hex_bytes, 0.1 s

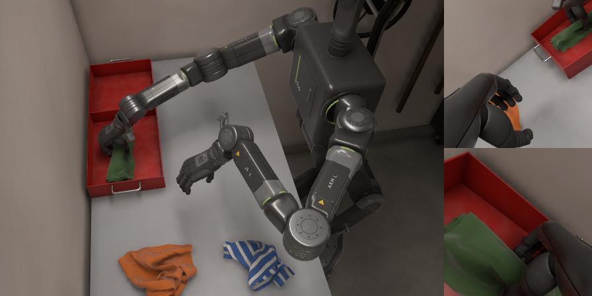R -382 1213 928, 4 100 1, -98 4 -18, 37, tips 16 1 124, 21 55 126, 4 53 126, -13 49 123, -28 90 109. L -68 1042 697, 0 100 0, 99 0 16, 47, tips 15 -16 124, 21 -78 125, 4 -78 125, -13 -78 122, -28 -80 110. Base. Camera 1234, 0 79 62, 100 0 0

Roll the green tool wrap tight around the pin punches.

8027FB7FD800800800FFF80D8837B47F67C77D58037D97E08008008008007F380D7FD80780080080080083E800800800800800800800800800800800800800800800800800800
